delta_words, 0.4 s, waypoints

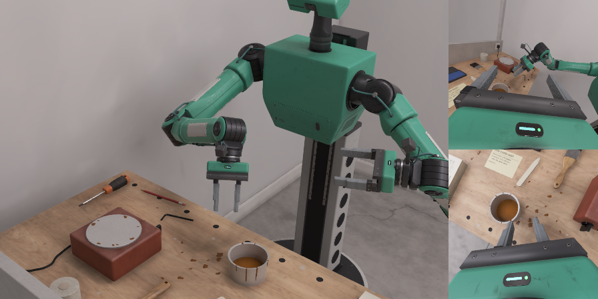R 22 817 1202, -3 83 -55, -100 1 7, 42. L 297 639 1122, -95 7 30, 29 -13 95, 110. Camera 1854, 1 47 88, 100 -2 0

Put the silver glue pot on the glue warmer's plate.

R right 16 down 47 near 44 tipaway 7 ccw 1 L right 0 tipaway 0
